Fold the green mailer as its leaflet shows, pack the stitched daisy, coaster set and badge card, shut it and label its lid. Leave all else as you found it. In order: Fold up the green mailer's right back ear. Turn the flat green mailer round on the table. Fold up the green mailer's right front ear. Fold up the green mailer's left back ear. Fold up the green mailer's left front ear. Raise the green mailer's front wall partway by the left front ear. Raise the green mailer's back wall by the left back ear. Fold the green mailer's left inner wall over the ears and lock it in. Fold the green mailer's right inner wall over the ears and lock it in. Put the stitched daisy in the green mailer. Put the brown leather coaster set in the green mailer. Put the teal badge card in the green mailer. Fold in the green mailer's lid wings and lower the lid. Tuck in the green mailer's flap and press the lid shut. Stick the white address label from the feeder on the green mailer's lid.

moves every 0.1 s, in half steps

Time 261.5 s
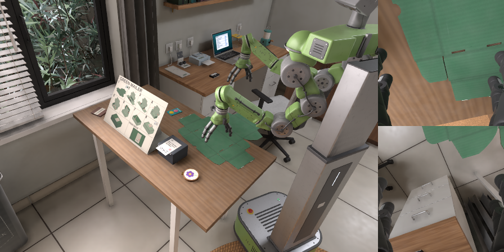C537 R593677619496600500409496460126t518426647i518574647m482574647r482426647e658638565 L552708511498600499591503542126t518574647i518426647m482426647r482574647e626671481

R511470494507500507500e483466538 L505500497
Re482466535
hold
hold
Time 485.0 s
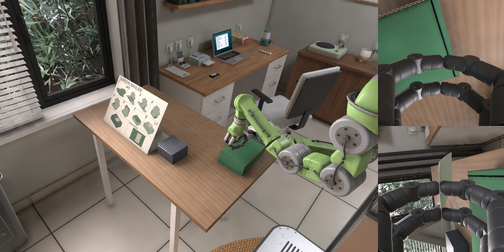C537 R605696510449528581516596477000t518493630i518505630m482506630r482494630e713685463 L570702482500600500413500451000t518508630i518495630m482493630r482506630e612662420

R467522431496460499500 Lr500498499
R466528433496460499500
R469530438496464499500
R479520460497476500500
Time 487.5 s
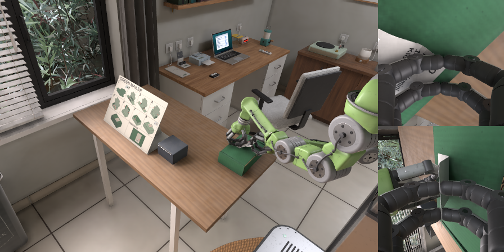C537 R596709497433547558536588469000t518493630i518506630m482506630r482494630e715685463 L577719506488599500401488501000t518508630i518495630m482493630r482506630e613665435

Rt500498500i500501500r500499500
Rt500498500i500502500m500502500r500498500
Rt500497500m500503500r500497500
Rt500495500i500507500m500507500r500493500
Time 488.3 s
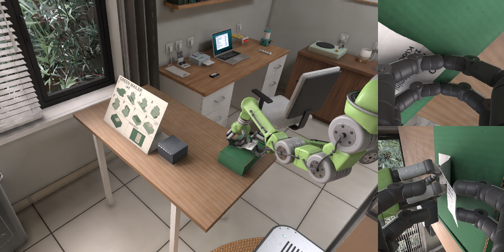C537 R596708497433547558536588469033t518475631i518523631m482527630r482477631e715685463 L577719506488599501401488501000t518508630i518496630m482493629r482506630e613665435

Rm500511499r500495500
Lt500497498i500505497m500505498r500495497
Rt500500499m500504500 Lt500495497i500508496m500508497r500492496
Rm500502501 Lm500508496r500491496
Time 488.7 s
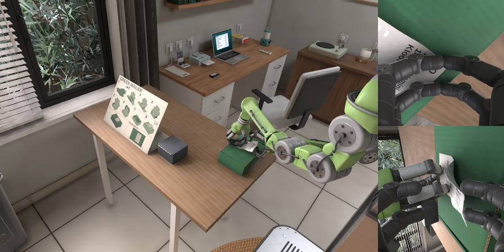C537 R596708497433547557535588469041t518472631i518529631m482534628r482472631e715684463 L577719506488599501401488501000t518508630i518496629m482494629r482506629e613665435

Rm500500502 Lt500495497m500508496
R500502500m500499502 Lr500491496
R500498500m500498502 Lm500509496
R499498501m500497502 Lt500494497
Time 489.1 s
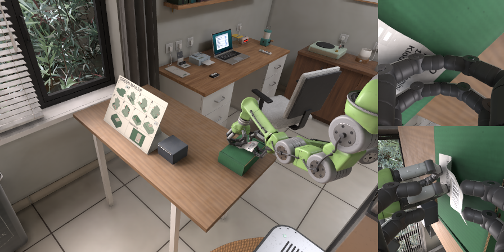C537 R596708497433547557536588469041t518472630i518528631m482533630r482472631e715684463 L577719506488599501401488501000t518508630i518496629m482494629r482505630e613665435

R497498500m500497501
R499496499m500497501 L500506500t500498499i500502499m500504499r500497498
R500496500m500497500 L499510499t500499499m500503499
R500498500 L499514499t500499499i500502499r500497498
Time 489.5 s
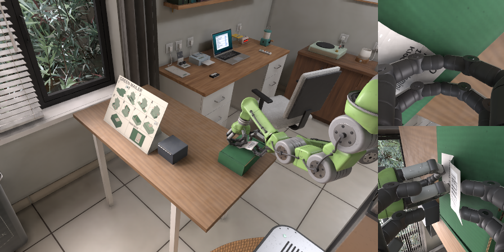C537 R596707497433547558536588469041t518472630i518528631m482530632r482472631e715684463 L577719506488599501401488501000t518508630i518496630m482494630r482506630e613665435

R499498501m500498499 L499520499i500502499
R497498500 L499522499t500496498i500505498m500506498r500494497
R497498500 L499524499t500494497i500507496m500508496r500491495
Rm500498499 Li500507497m500508497
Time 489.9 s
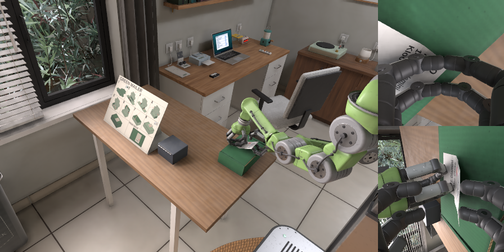C537 R596706497433547558535588469040t518472630i518528631m482529631r482472631e714684463 L577720506488599502401488501000t518508629i518496629m482495629r482506630e613665435

R500500500 Lr500490496
R501502499
R503502497 Lm500509497
R504502496 Li500508497
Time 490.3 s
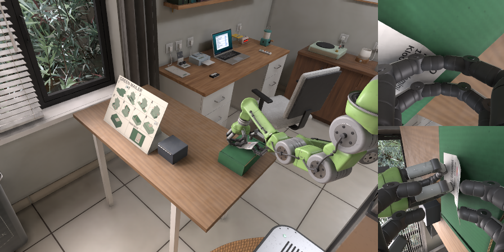C537 R596706497433547558535588469040t518472630i518528631m482529632r482472631e715684463 L577720506488599502401488501000t518508629i518496629m482495629r482506630e613665435

R504502496m500498498
R504502496
R504502496m500497497 Lt500494498
R504502496
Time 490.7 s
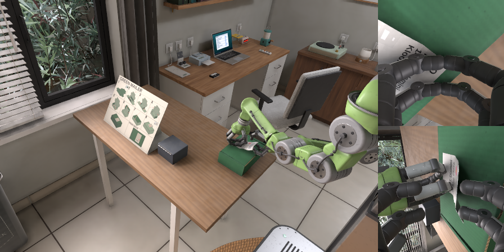C537 R597706497433547558535588470040t518472630i518528631m482529632r482472631e715684463 L577720506488599502401488501000t518508629i518496629m482495629r482506630e613665435

R505502494m500497496
R505502494m500496496
R505500494m500496495
R505500494m500498498
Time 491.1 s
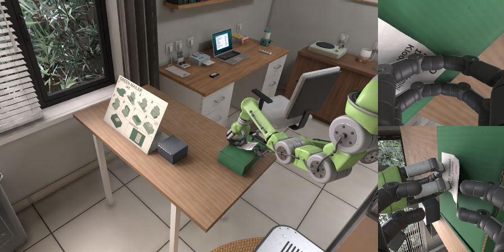C537 R598706496433547558535588469040t518472630i518528631m482526629r482472631e716684464 L577720506488599502401488501000t518507630i518496629m482495629r482506630e613665435

R501504499m500502501 Lr500490495
Rm500502502
Rm500502502
hold
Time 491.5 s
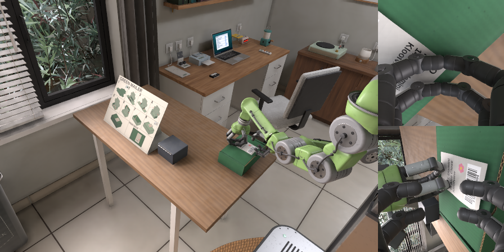C537 R599706495433547558535588469040t518472630i518528631m482527630r482472631e717684464 L577720506488599502401488501000t518507630i518496629m482495629r482506630e613665435

hold
hold
R497504503
R496504504
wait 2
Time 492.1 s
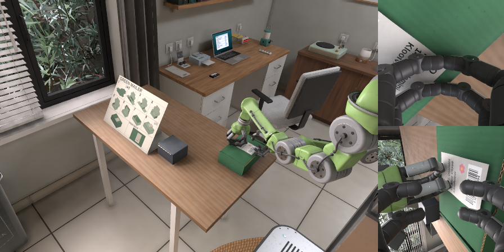C537 R598706496433547558535588469040t518472630i518528631m482528631r482472631e717684464 L577720506488599502401488501000t518507630i518496629m482495629r482506630e613665435

hold
R507496493 L504502498497488495500
R519488490 L511484496497476492500
R542484516501500501500 L522484493499470492500
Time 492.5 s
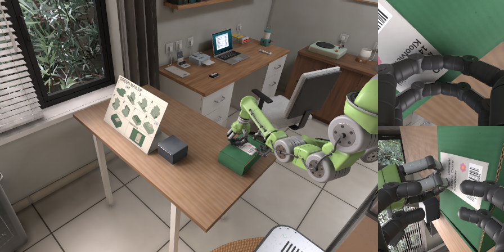C537 R601704495433547557536588469040t518472630i518528631m482528631r482472631e718683464 L578717506492600499401492491000t518507631i518496630m482495630r482506631e613664436

R564488546503500503500 L537492485501470493500
R577490560503500503500 L545502479501470493500
R575490561504500504500 L545504479501470493500
R548494540 L543508479501470493500
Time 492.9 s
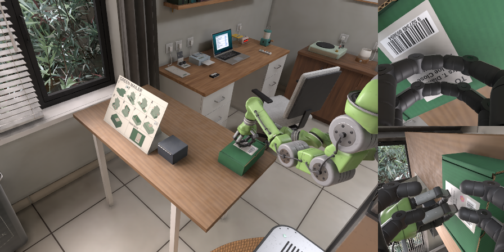C537 R616701507432545558534590471040t518472630i518528631m482528631r482472631e732679458 L588717502497600499405497469000t518507631i518496630m482495630r482506631e616666432

L540508482502472491500
L525514490502480494500t500496498i500506497m500507497r500492496
L511520496500488497500t500499499i500502499m500503499r500496498
L506524500499492499500
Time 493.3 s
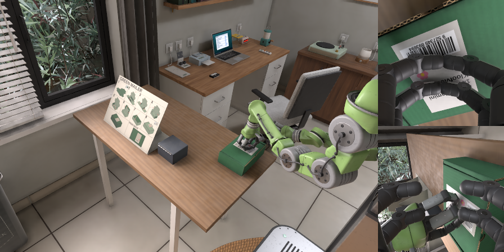C537 R616701508432544558534590471040t518472630i518528631m482528631r482472631e734678456 L592720500500600500410500456000t518508631i518496630m482494631r482506631e618669428

L503522500500494500500m500503498r500496498
L501522499502496504500t500499498r500496498
L501522499506500508500t500497498i500505497m500506497r500493497
L501520499508502509500t500495498i500508496m500509496r500491496
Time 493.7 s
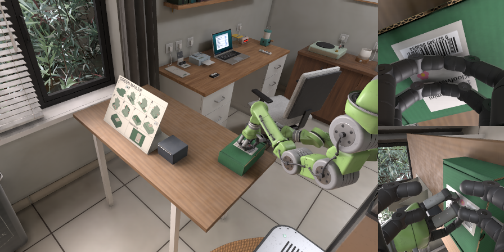C537 R616701508432544558533590472040t518472630i518528631m482528631r482472631e734678456 L592720501495600505411498454000t518508629i518496629m482494630r482506630e619671427

L503518497506500508500
L504504496503500505500r500490495
L507492493501500501500t500495499
L513492485501494501500t500494498m500510495
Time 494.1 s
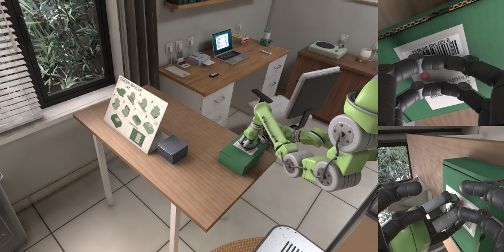C537 R616701508432544558534590471040t518472630i518528631m482528631r482472631e734678456 L593719500492599507412496453000t518508630i518497630m482494630r482506631e621672424

L520500480503486500500i500508496r500490495
L517512483
L508516494
L503520500
